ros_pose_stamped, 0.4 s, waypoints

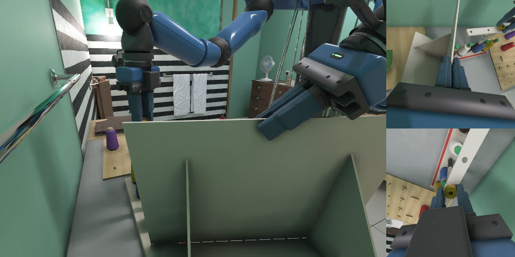R 713 -176 294, 0 -1 -100, 97 23 0, 27. L 710 133 353, 41 -60 -69, -70 -69 18, 7. Base. Camera 967 227 443, -69 -63 -36, -68 73 2
right_pose: {position: {x: 0.7129, y: -0.1757, z: 0.2941}, orientation: {x: 0.622, y: 0.783, z: -0.004, w: 0.002}}
right_gripper: {position: 0.0270}
left_pose: {position: {x: 0.7104, y: 0.1328, z: 0.3533}, orientation: {x: 0.860, y: -0.322, z: 0.324, w: 0.228}}
left_gripper: {position: 0.0070}
base: {forward: 0.0000, left: 0.0000, turn_left: 0.000}

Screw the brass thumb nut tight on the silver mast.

right_pose: {position: {x: 0.7133, y: -0.1750, z: 0.2945}, orientation: {x: 0.898, y: 0.439, z: 0.000, w: 0.002}}
right_gripper: {position: 0.0002}
left_pose: {position: {x: 0.7097, y: 0.1327, z: 0.3542}, orientation: {x: 0.860, y: -0.322, z: 0.324, w: 0.228}}
left_gripper: {position: 0.0000}
base: {forward: -0.0001, left: -0.0003, turn_left: 0.000}
